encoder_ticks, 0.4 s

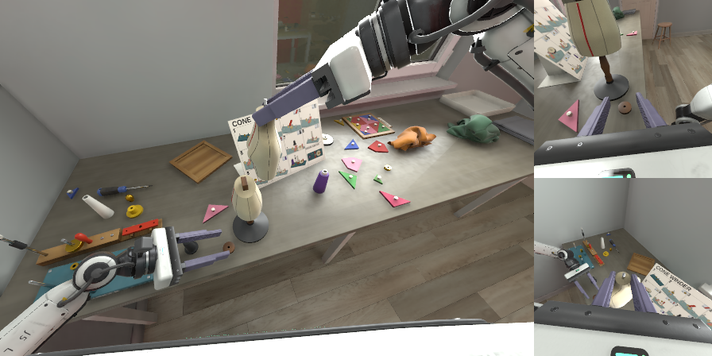R joints 89 48 -61 119 -84 64 10, 450 -23 1189, 34 71 -62, 90 -44 -1, 35. L joints -18 48 -14 123 -99 43 -54, 352 118 838, 35 -78 -53, -91 -41 0, 60. Torso joints 386. Base. Camera 148 -5 1352, 66 -4 -75, -6 -100 0
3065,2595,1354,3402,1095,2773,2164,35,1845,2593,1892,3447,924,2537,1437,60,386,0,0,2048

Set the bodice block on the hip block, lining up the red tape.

3075,2516,1321,3401,1070,2746,2182,26,1844,2594,1893,3448,925,2536,1437,60,386,0,0,2048
